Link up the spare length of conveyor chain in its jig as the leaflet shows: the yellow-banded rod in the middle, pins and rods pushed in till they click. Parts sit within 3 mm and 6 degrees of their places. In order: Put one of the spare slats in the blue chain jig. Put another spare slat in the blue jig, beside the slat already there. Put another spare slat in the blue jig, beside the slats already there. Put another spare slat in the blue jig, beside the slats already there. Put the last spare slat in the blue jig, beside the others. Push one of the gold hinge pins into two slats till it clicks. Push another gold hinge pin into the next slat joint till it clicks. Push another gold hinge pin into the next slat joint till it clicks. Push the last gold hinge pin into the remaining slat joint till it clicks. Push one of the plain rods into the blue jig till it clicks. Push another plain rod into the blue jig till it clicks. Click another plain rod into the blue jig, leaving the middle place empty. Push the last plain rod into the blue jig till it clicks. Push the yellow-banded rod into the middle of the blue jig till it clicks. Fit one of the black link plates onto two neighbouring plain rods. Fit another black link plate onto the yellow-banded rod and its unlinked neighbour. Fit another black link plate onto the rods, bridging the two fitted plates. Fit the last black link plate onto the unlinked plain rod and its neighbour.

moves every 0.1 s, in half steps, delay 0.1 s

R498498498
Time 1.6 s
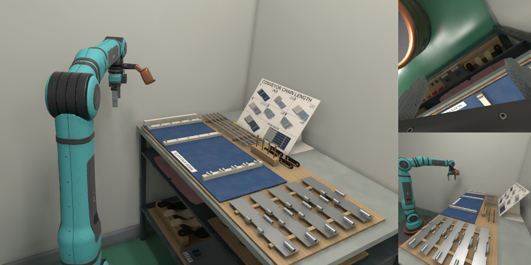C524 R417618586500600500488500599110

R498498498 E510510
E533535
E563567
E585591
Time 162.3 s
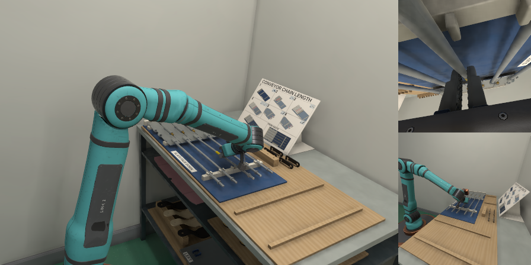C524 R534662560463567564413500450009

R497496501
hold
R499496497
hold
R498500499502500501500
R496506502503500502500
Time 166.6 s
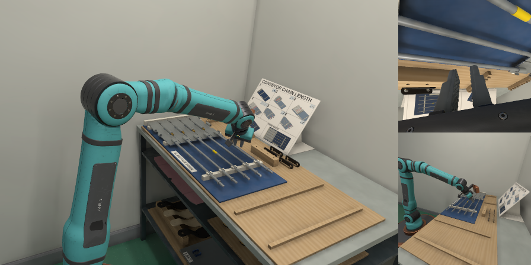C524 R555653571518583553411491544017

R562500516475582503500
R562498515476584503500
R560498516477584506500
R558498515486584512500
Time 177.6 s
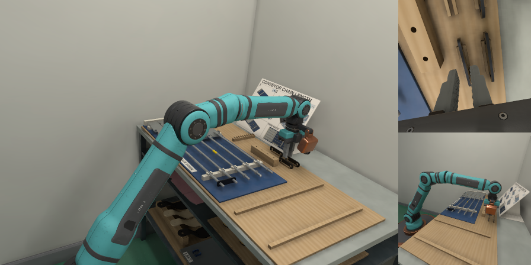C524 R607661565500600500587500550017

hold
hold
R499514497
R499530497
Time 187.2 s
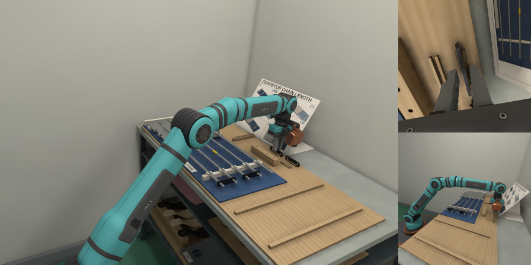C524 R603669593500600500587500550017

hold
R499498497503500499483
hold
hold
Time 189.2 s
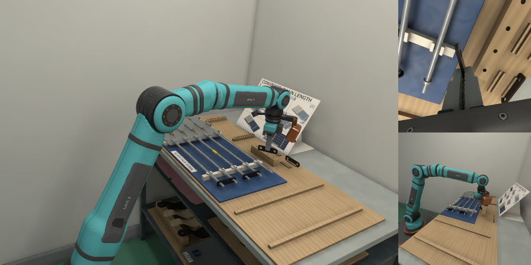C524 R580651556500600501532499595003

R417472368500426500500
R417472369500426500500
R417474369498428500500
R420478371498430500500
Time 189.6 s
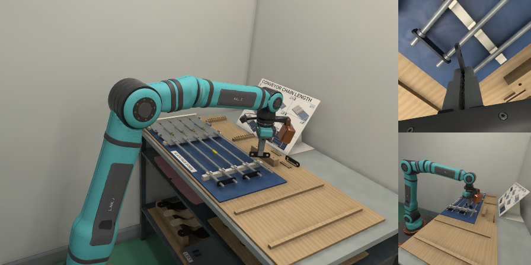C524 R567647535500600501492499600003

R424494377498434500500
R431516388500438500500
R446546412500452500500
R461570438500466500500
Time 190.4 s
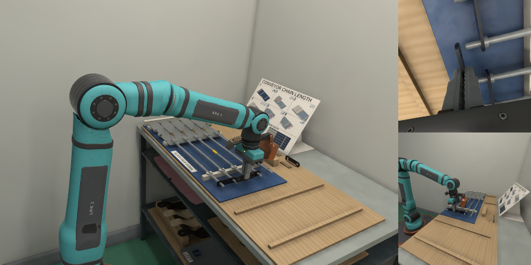C524 R553662513500600501451500587003

hold
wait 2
R495500504
R491504511
R488504516
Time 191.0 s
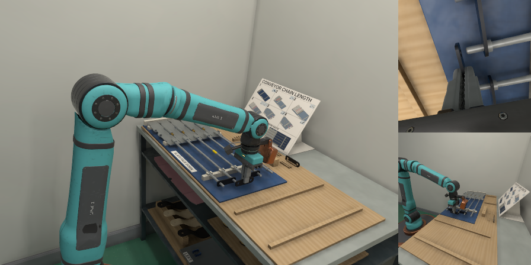C524 R553664513500600500451500587003

R488502516
hold
hold
hold
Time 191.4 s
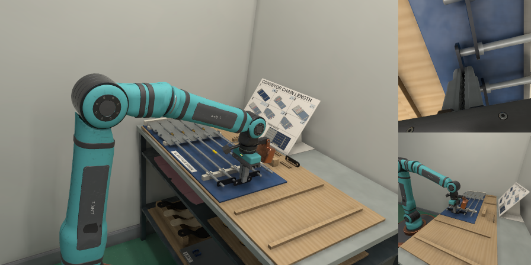C524 R551665515500600500451500587003

hold
R493496508
R488496516
R485498522
R487498518
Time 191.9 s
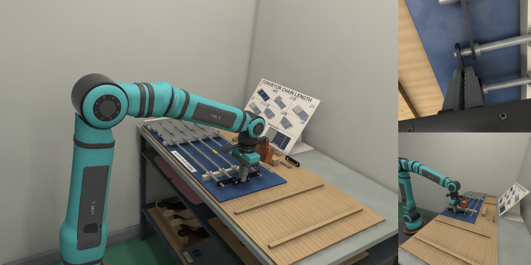C524 R550664517500600500450500587003

R491498511
hold
hold
hold
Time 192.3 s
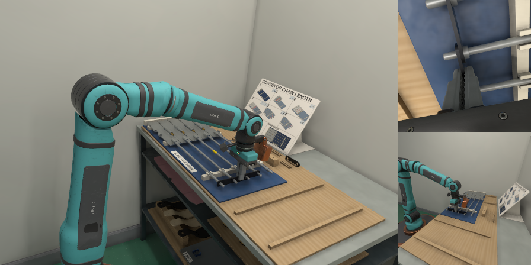C524 R549665519500600500450500587003

R498498499500502500511
hold
R499498497
hold
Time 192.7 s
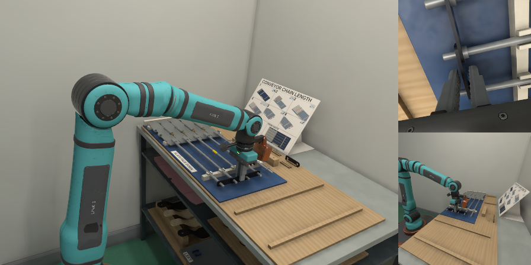C524 R549665519500600500451500587014

hold
hold
hold
R498472499
R500444500
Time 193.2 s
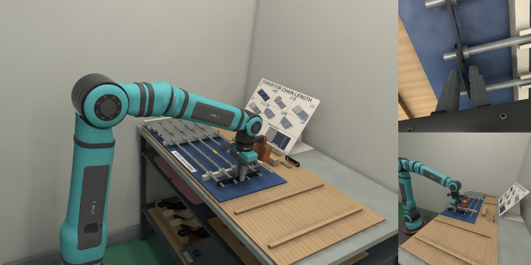C524 R549664519500600500451500587014

R515416511500510500500
R534406526500524500500
R566428550500546500500
R593460572500564500503
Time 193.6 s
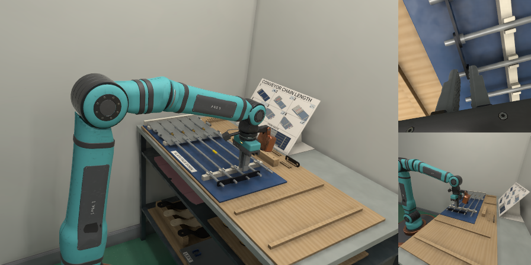C524 R554651522500600500460500592014

R613488586500576500500
R621502592500582500500
R621504593500584500500
R622504594500584500500
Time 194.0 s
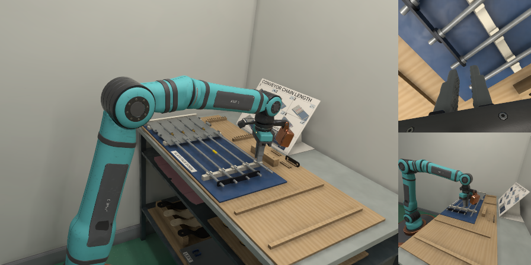C524 R572650537500600500503500600017

R622506593500584498500
R622506594502584498500
R621506592501584498500
R622506592502582499500
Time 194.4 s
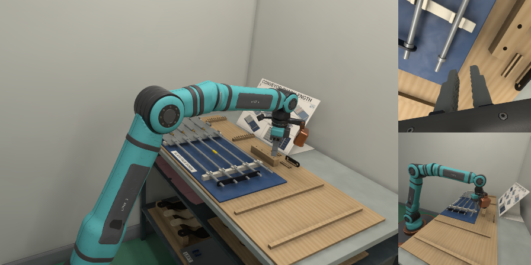C524 R592651552500600500547500588017

R622508591502582499500
R618516589500580500500
R596540573500566500500
R569562552500548500500
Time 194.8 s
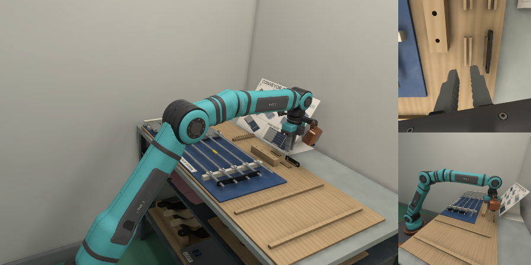C524 R611654566500600500580500559017

R539558529501526498500
R516534513501512498500
hold
hold
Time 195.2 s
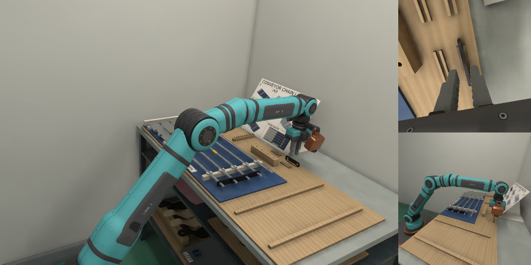C524 R616661570500600500587500550017

hold
hold
hold
R499514497
R499532497
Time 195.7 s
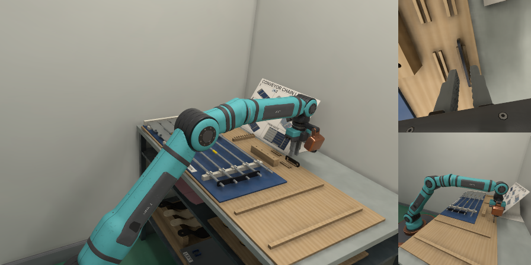C524 R616662570500600500587500550017

R499544497
R499542497
R499526497
hold
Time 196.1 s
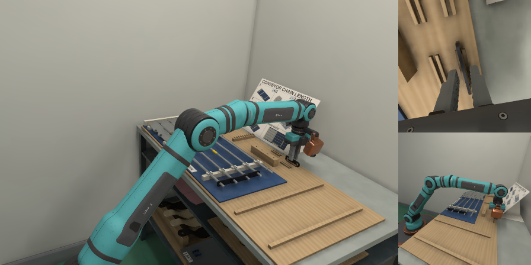C524 R616668570500600500587500550017

hold
R498496499500500500483
R498496499
hold
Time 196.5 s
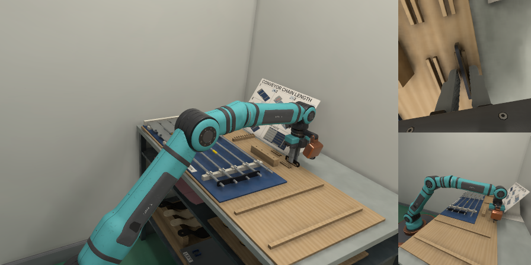C524 R616669570500600500587500550004

hold
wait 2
R498470496501498498500
R492444491501492498500
R475424472501474498500
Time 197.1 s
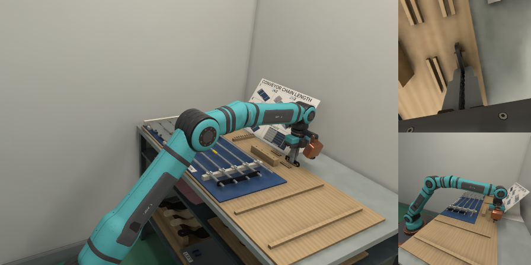C524 R616668570500600500587500550003

R458424450500452500500
R441438432500432500500
R434452421500420500500
R428462416500414500500
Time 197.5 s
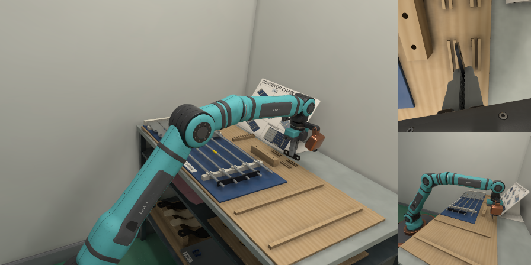C524 R610657563501600500571499571003

R427466415500414500500
R427466415500412500500
R427466416500412500500
R425468415500412500500
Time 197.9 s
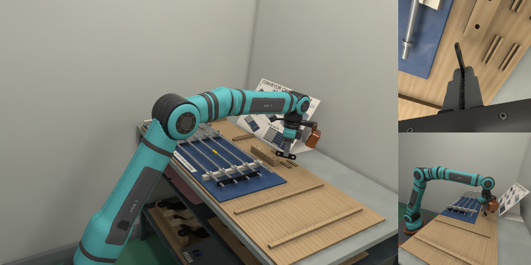C524 R598652550501600501530499595003

R426470415498414500500
R426480414498414500500
R428496418500416500500
R438526430500426500500
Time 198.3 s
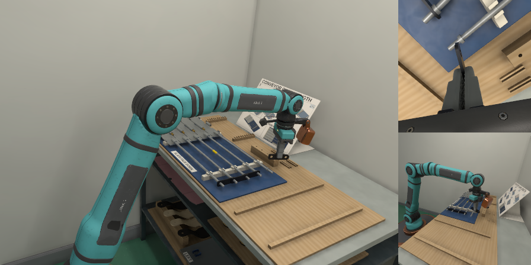C524 R587649536501600500482500598003

R450554444500442500500
R469576463500464500500
R483582479499480502500
R492560489
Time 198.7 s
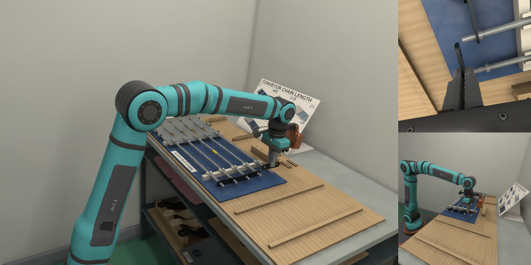C524 R579657528500600500452500588003

hold
hold
hold
hold
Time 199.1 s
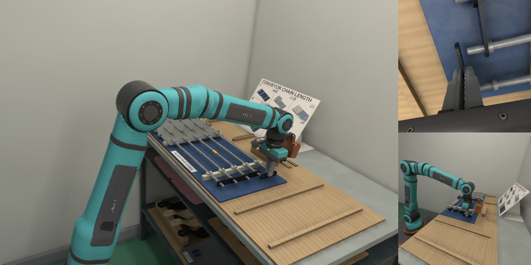C524 R579663527500600500450500587003

hold
R496502507
R493504512501502498500
R490504517
R491500516
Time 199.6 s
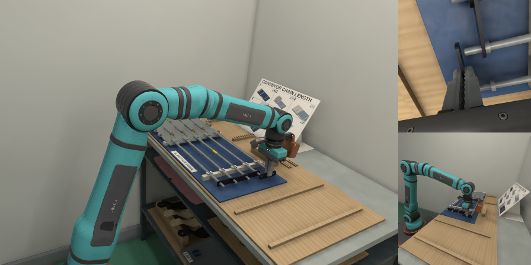C524 R578664529500600500451500587003

R491498511
hold
hold
hold
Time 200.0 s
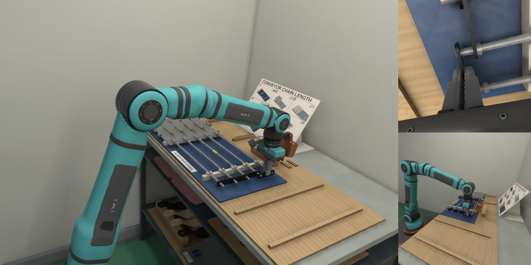C524 R577665531500600500451500587003

hold
R493496508
R489496515
R487496520
R487496518
R491496511
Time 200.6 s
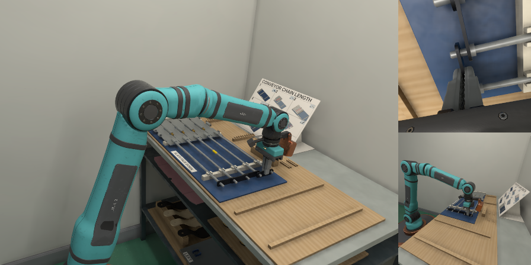C524 R576664533500600500451500587003

hold
hold
R498498499500500500511
hold
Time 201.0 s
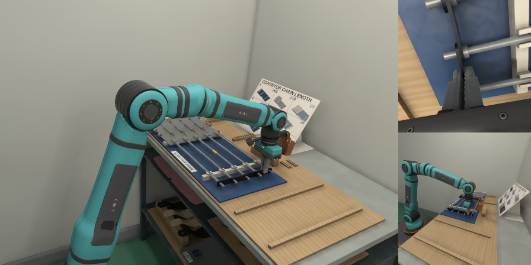C524 R575664534500600500451500587003

hold
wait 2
R498496496
hold
hold
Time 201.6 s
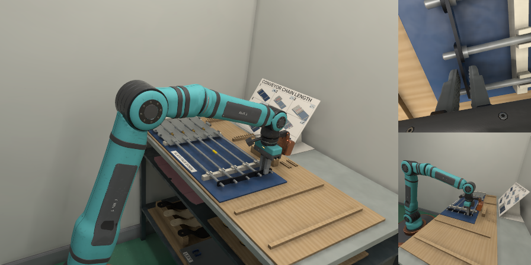C524 R575665534500600500451500587014

hold
R500476496
R503452490
R512420475
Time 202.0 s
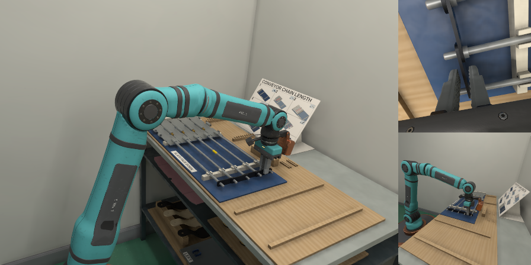C524 R575662534500600500451500587014

R520400461500500500540
R527388449500500500540
R529384445500500500540
R528388447500500500520
